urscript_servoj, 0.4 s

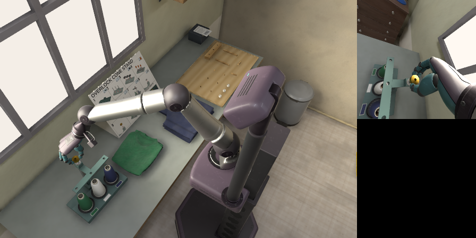R joints -30 37 2 71 26 42 -46, 568 391 287, 0 0 -100, 46 89 0, 23, tips 15 27 124, 24 64 125, 7 65 125, -10 43 56, -22 42 51. Torso joints 711. Base. Camera -122 676 1363, 32 -51 -79, -84 -54 1
servoj([-0.5255, 0.6533, 0.0289, 1.2325, 0.4539, 0.7405, -0.8096])
rq_move(194)
set_thumb([0.015, 0.027, 0.124])
set_index([0.024, 0.064, 0.125])
set_middle([0.007, 0.065, 0.125])
set_ring([-0.010, 0.043, 0.056])
set_little([-0.022, 0.042, 0.051])
set_torso([0.711])
set_base([0.000, 0.000, 0.0000])

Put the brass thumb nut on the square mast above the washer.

servoj([-0.5214, 0.6546, 0.0299, 1.2353, 0.4544, 0.7425, -0.8128])
rq_move(233)
set_thumb([0.016, 0.042, 0.120])
set_index([0.023, 0.057, 0.123])
set_middle([0.006, 0.059, 0.122])
set_little([-0.021, 0.041, 0.052])
